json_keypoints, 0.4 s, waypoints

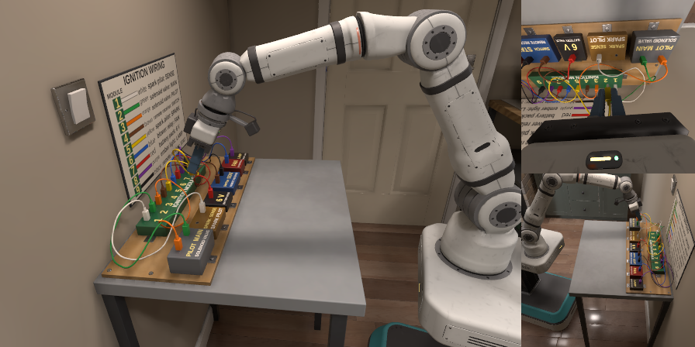R 688 226 1029, 42 9 -90, -30 95 -4, 11. Base. Camera 279 785 1350, 36 -81 -46, -92 -39 -4
{"arm": {"points": [637.9, 214.8, 1137.7, 693.0, 211.5, 1030.1, 683.9, 240.6, 1028.8]}, "base": [0.0, 0.0, 0.000]}

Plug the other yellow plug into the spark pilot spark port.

{"arm": {"points": [617.0, 231.2, 1054.3, 685.2, 238.3, 955.3, 680.1, 257.6, 955.2]}, "base": [0.1, 0.0, 0.000]}
